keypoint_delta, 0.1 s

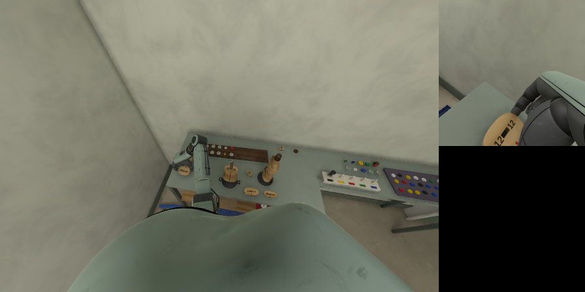R -233 850 437, -1 98 -17, -100 0 3, 52, tips 20 5 148, 19 98 150, 8 54 77, -13 52 69. Base. Head -40 54. Camera 886, 0 81 59, 100 0 0

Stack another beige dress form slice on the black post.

R514491497479500494511500506t500508501i501493500m500500500r500500500 B500500500
